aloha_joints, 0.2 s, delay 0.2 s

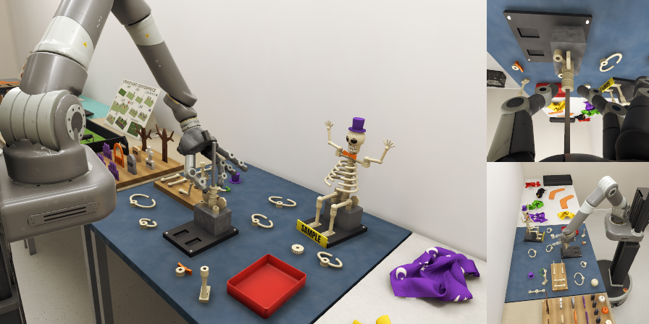R joints -51 39 -21 116 -40 50 31, 495 116 167, 12 -53 -84, 98 18 2, 35, tips 0 -30 176, 30 120 161, 0 28 178, -30 120 161. Torso joints 834. Base. Camera -13 -755 636, 54 76 -37, 82 -56 5
[-0.891, 0.672, -0.368, 2.016, -0.690, 0.881, 0.545, 0.23, 0.000, -0.030, 0.176, 0.030, 0.120, 0.161, 0.000, 0.028, 0.178, -0.030, 0.120, 0.161, 0.834, 0.000, 0.000, 0.000]

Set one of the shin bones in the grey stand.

[-0.902, 0.665, -0.356, 1.990, -0.684, 0.919, 0.532, 0.23, 0.000, -0.030, 0.176, 0.030, 0.125, 0.157, 0.000, 0.029, 0.178, -0.030, 0.124, 0.157, 0.834, 0.000, 0.000, 0.000]
